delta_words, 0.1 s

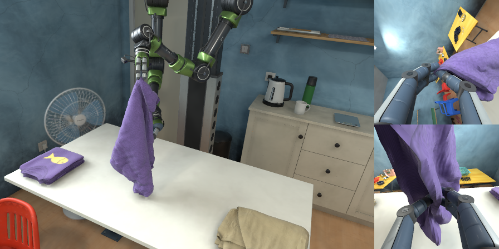R -158 582 1054, -37 23 -90, -93 0 38, 0, tips 0 -7 146, 12 6 148, -12 6 147. L -157 292 1026, 12 30 -95, -4 95 30, 0, tips 0 6 145, 12 -3 148, -12 -4 146. Base. Camera 798, 3 42 91, 100 -7 0

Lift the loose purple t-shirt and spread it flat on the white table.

R left 1 near 2 tipaway 0t500529482i500477488m500477488 L right 0 tipaway 0t500473484i500523487m500520489 B500500500
